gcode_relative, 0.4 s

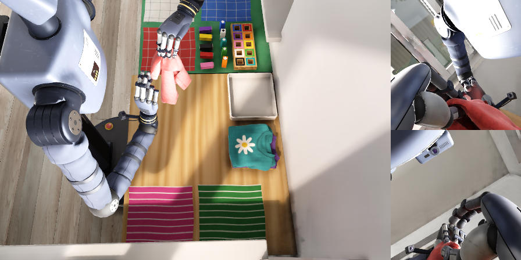R 268 15 1107, 26 81 52, -16 -50 85, 36, tips 15 21 124, 24 72 126, 6 73 126, -10 40 66, -21 39 60. L 323 64 1163, -28 -41 -87, 50 71 -50, 0, tips 14 -38 125, 22 -52 126, 3 -50 126, -12 -47 121, -27 -49 109. Base. Camera 403 -534 1985, 2 37 -93, 100 -3 1

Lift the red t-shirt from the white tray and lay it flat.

T1 G91 G1 X2.7 Y-1.4 Z-5.9 A4.1 B9.9 C6.7 S28.8
T1 M100 (thumb) -0.2 2.8 -1.5
T1 M100 (index) 0.0 -3.7 -1.0
T1 M100 (middle) 0.0 -2.6 -1.0
T1 M100 (ring) 0.0 0.0 -1.1
T1 M100 (little) -0.2 0.0 -2.1
